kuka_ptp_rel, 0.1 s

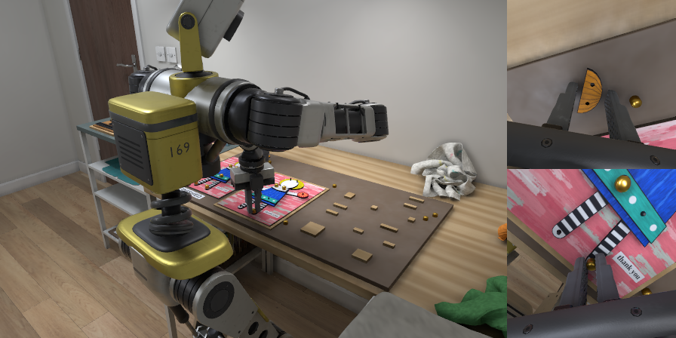R joints 78 7 -109 127 68 -81 58, 203 7 37, 0 0 -100, 90 -43 0, 12. L joints 86 41 -110 70 95 -68 5, 530 288 24, 0 0 -100, -42 -91 0, 35. Torso joints 390. Base. Camera -427 -668 555, 63 67 -40, 72 -70 -3

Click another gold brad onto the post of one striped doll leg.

R: PTP_REL {A1 -0.10, A2 0.03, A3 -0.13, A4 -0.03, A5 -0.18, A6 0.09, A7 -0.01}
R: GRIP(26.9)
L: PTP_REL {A1 0.09, A2 0.00, A3 0.03, A4 0.07, A5 0.07, A6 -0.20, A7 0.02}
L: GRIP(19.0)
